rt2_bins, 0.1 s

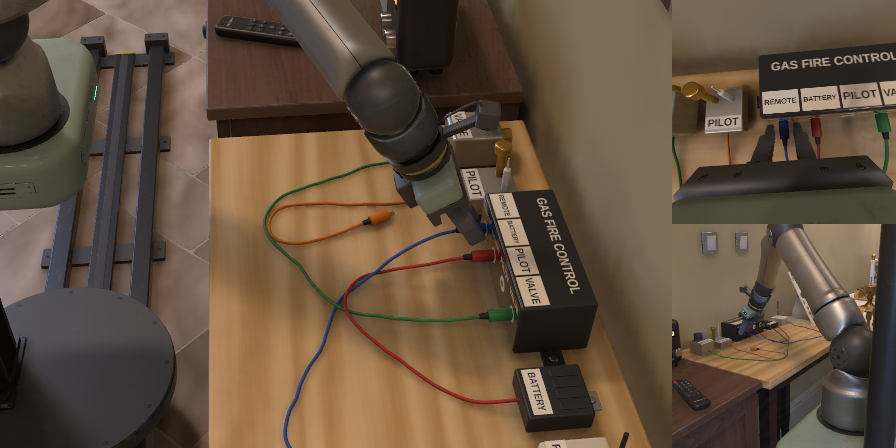R 638 -322 48, 50 1 -86, 1 -100 0, 26. Base. Camera 402 -1149 838, 7 73 -68, 100 -9 0

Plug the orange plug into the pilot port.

0 127 128 130 128 128 128 196 128 128 128
